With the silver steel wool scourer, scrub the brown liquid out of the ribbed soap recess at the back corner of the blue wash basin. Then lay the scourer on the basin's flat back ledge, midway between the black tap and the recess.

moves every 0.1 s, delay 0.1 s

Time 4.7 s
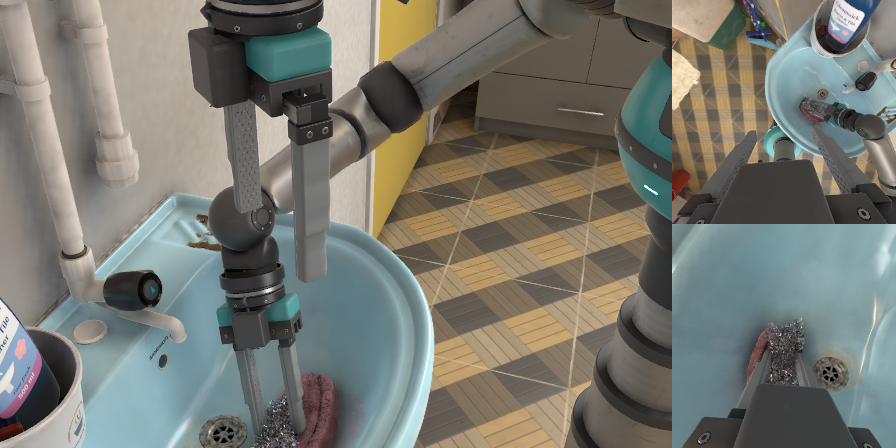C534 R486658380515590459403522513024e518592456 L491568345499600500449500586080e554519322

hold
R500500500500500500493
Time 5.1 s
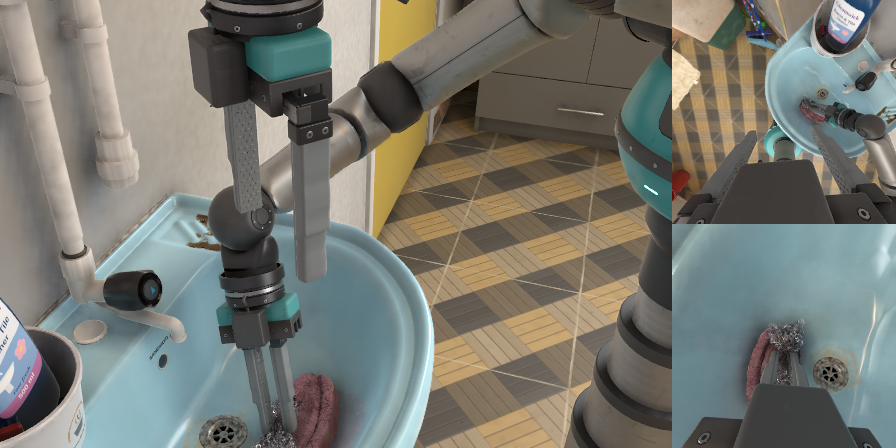C534 R486658380515590458403522513014e518592456 L491568345499600500449500586080e554519322

R500494500501505500500
R500486501502510499500
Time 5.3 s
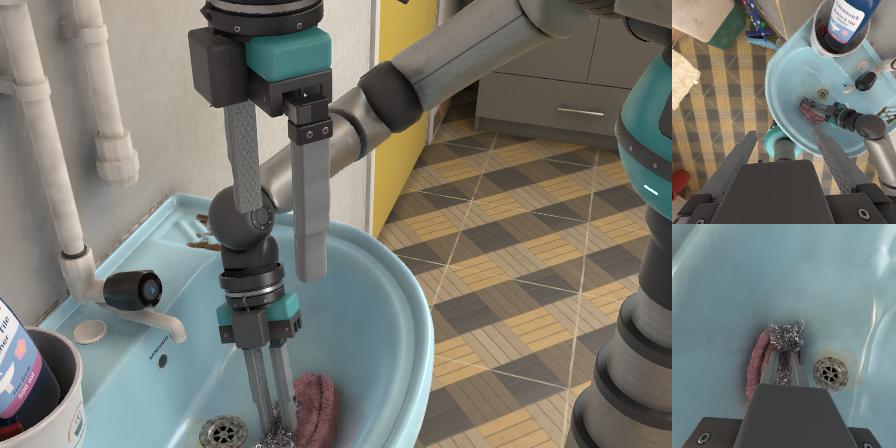C534 R486657380515590459403522514014e518592456 L491568345499600500449500586080e554519322

R498475504503517499507
R496467509505523498500
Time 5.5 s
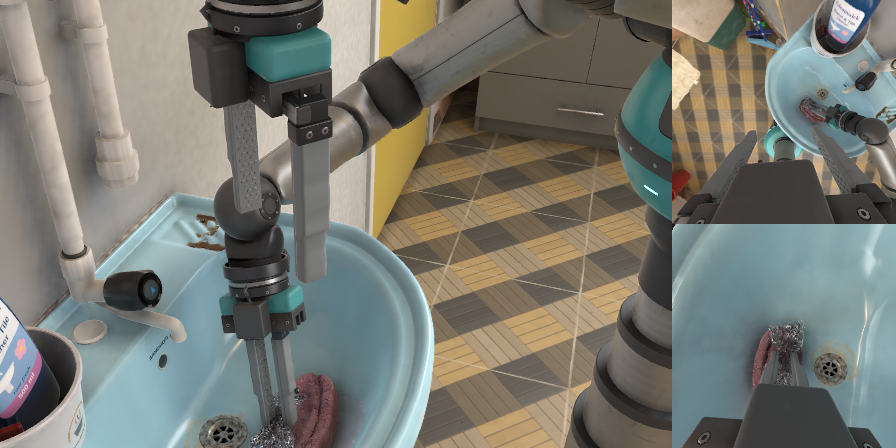C534 R485651380509591459407522528015e518590460 L491568345499600500449500586080e554519322

R495465517505526498500
R493468524505527498500
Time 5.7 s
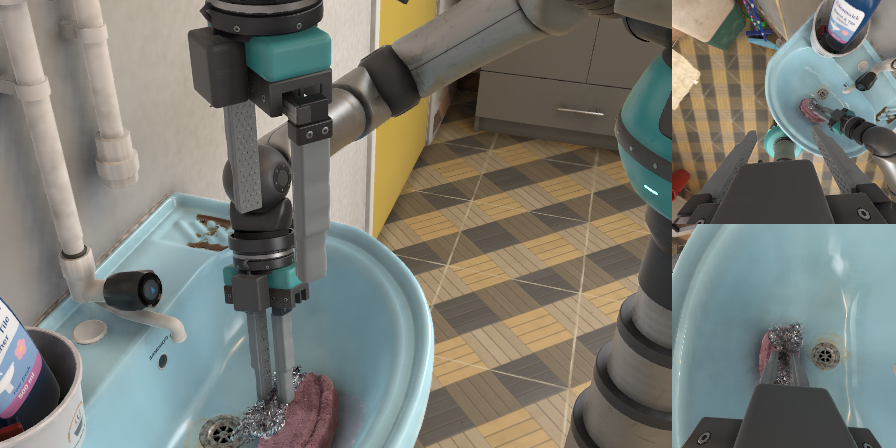C534 R484643384502592461414522546015e518587464 L491568345499600500449500586080e554519322

R492470529505528498500
R492472531506528498500
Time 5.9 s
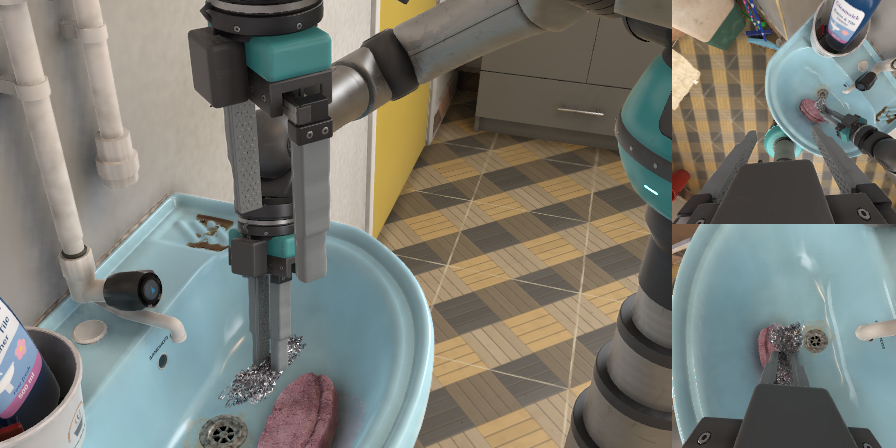C534 R483638388497593464423521560015e518586467 L491568345499600500449500586080e554519322

R492474532506528498500
R491476534505528498500
